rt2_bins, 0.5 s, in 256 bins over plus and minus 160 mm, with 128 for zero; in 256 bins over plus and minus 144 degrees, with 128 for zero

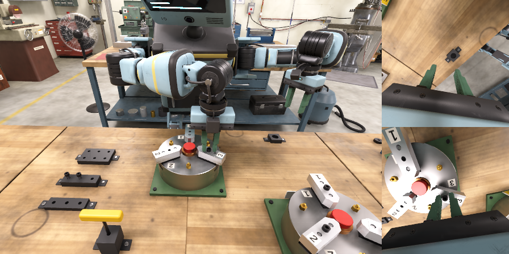R 572 22 125, 0 0 -100, 7 100 0, 19. L 410 345 171, 0 0 -100, -90 -44 0, 44. Base. Camera 1016 -58 480, -84 5 -54, 5 100 2

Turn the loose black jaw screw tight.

0 128 128 129 128 128 184 211 128 128 128 128 128 128 154 128 128 128
